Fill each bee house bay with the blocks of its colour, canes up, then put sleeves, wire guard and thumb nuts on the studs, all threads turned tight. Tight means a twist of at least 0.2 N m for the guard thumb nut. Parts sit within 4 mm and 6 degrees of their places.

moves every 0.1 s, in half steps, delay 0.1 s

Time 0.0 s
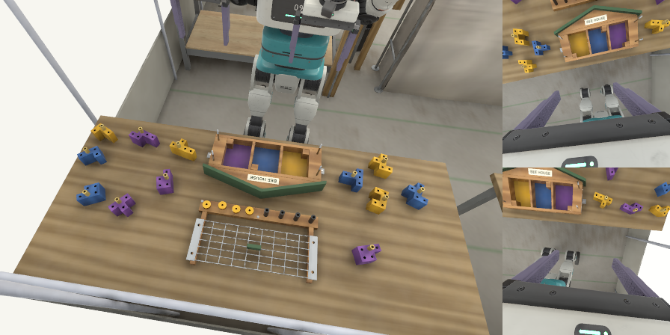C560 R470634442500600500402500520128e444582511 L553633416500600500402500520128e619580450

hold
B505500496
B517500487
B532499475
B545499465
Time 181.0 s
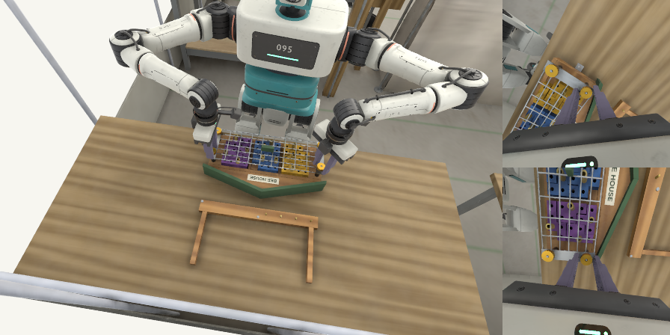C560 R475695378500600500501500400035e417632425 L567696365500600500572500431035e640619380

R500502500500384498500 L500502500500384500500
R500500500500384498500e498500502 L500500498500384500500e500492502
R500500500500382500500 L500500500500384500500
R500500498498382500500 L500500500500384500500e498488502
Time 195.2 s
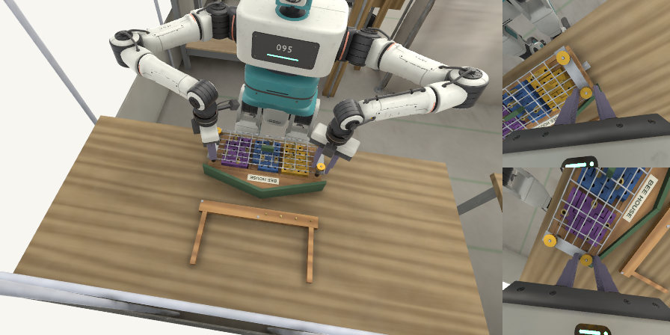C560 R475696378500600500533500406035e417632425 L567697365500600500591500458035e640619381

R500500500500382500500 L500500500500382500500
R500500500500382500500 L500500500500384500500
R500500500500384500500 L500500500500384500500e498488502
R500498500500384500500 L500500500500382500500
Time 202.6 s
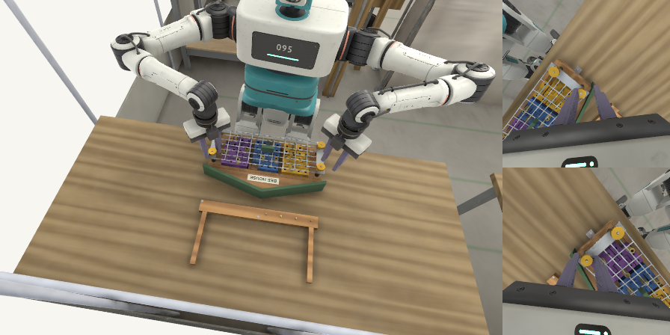C560 R475696378500600500574500567035e417634425 L576686364500600500576500434037e649618388

R500500500500382500500 L556458491500420500540e532492538
R500500500500384500500 L554458493500420498540e533494536
R500502500500384500500 L552462494500426498540
R500500500500384500500 L546464493500434500540
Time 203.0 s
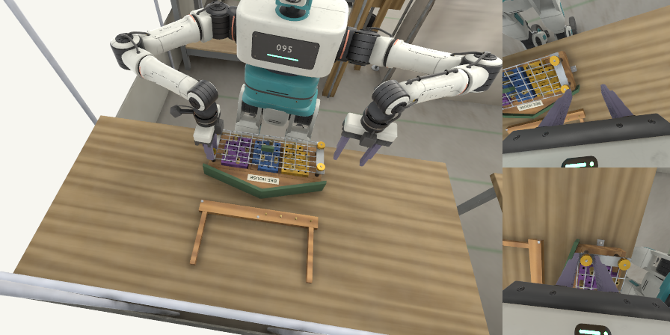C560 R475696378500600500506500600035e417634425 L586678363500600500598500481078e654617394

R498500500500384500500 L535478494500450500530
R500500500500382500500 L525494496502466498500
R500500500500382500500 L512508498500482498500
R500500500500384500500 L504516499500492498500
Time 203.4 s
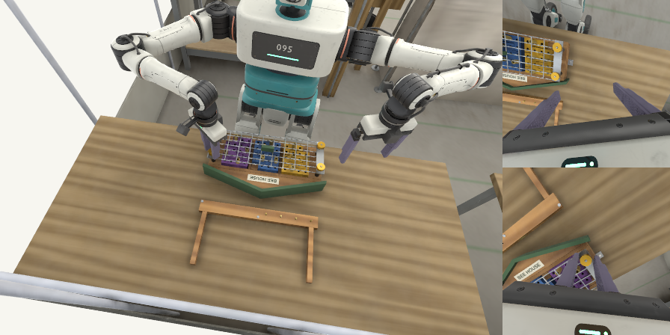C560 R475696378500600500420500560035e417636425 L594673361500600500598500522128e658619399

R500500500500384500500 L502512500
R500500500500382500465e502496498 L500504500500500500500
R500500500500382500500
R500500500500392500500
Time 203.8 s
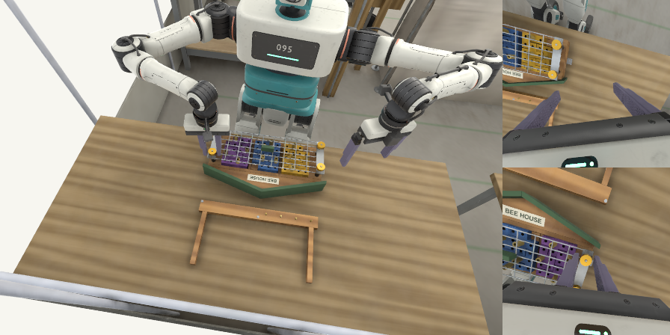C560 R475696378500600500403500477035e417636425 L595675361500600500597500524128e659619399

R500500500500432500500
hold
hold
hold
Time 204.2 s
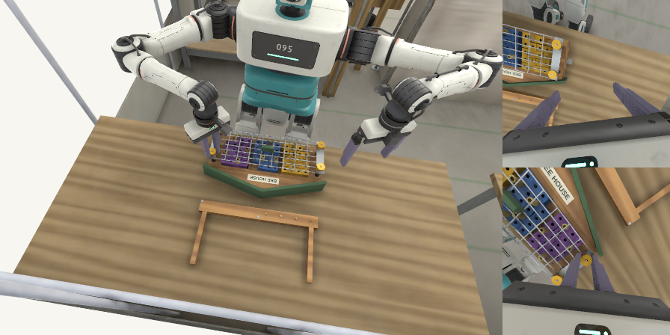C560 R476697378500600500420501440026e417636425 L595675361500600500597500524128e659619399

hold
hold
R500500500500548500500
R500500500500596500500
R500500500500614500500
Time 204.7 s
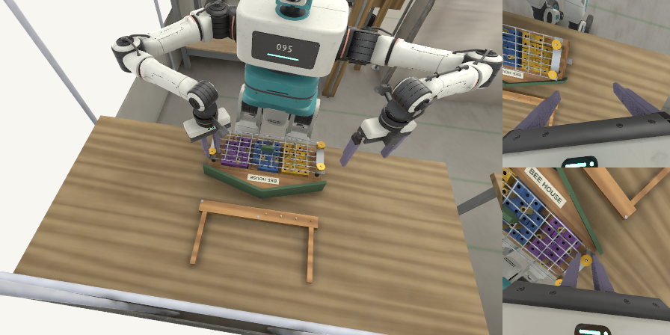C560 R476697378500600500408501461026e417636425 L595675361500600500597500524128e659619399

R500500500500616500500e500492500 Le500502500
R498500500500618502500
R498498500500618502500
R498498500502618500500
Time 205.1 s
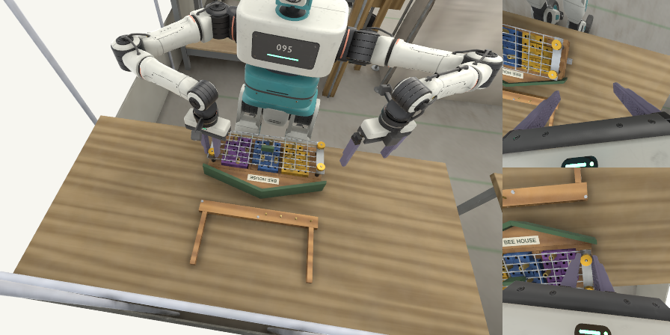C560 R476697378500600500417500555026e417635425 L595675361500600500597500524128e659620399

R498498500502616500500
R498498500500616502500
R498498500500618502500e502490498
R498498500500618500500
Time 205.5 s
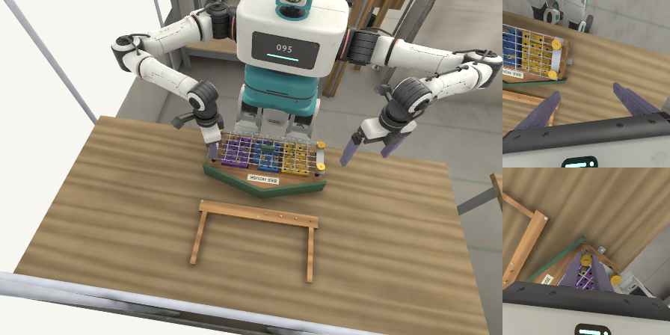C560 R476697378500600500489500599026e417635425 L595675361500600500597500524128e659619399

R498498500500616500500
R498498500502616500500
R498498500502618500500
R498498500502618500500e502492498
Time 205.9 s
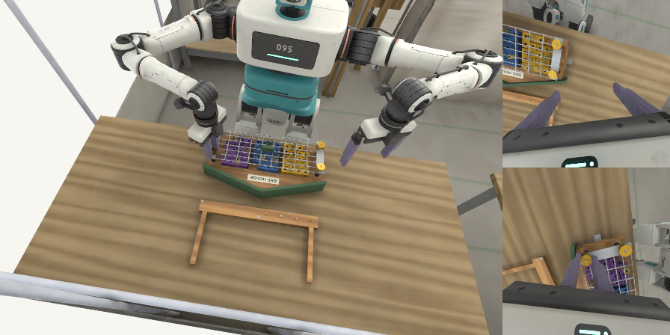C560 R476697378501600500561500579026e417635425 L595675361500600500597500524128e659619399

R498498500500616500500
R498498500500616502500
R498498500502618500500
R500498500500618500500
